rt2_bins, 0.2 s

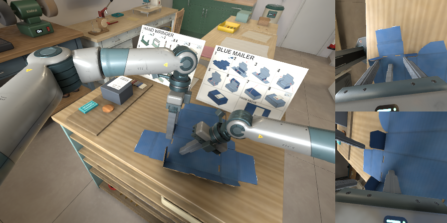R 561 -13 16, 2 56 -83, -1 -83 -56, 0. L 592 46 107, -19 1 -98, 98 -3 -19, 89. Base. Camera 188 2 576, 71 12 -69, 22 -97 6

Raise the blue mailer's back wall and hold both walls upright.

0 128 128 128 128 128 128 254 149 127 119 127 134 127 1 128 128 128
